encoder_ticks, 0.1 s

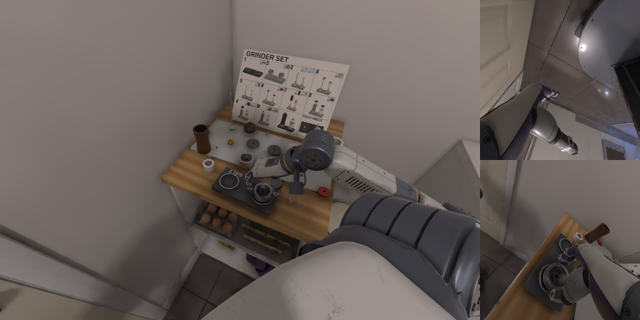R joints -31 52 26 141 63 -72 -3, 345 -308 913, -1 0 -100, 87 50 0, 49, tips 15 13 124, 23 77 125, 6 77 125, -10 42 56, -22 41 51. L joints 20 33 -83 80 58 -92 70, 118 216 583, -98 2 -21, -19 -46 87, 96, tips 15 12 123, 21 -106 124, 4 -106 125, -13 -107 122, -28 -104 102. Torso joints 702. Base. Head -37 47. Camera 114 -48 1413, 55 -41 -73, -60 -80 0
1699,2636,2348,3647,2766,1234,2015,49,15,13,124,23,77,125,6,77,125,-10,42,56,-22,41,51,2271,2427,1108,2962,2707,1002,2843,96,15,12,123,21,-106,124,4,-106,125,-13,-107,122,-28,-104,102,702,0,0,2048,1628,2582

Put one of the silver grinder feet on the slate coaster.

1698,2632,2338,3643,2757,1241,2011,34,15,31,122,22,68,124,6,67,123,-10,42,57,-22,41,51,2271,2427,1108,2962,2707,1003,2843,96,15,12,123,21,-106,124,4,-106,125,-13,-107,122,-28,-104,102,702,0,0,2048,1627,2582
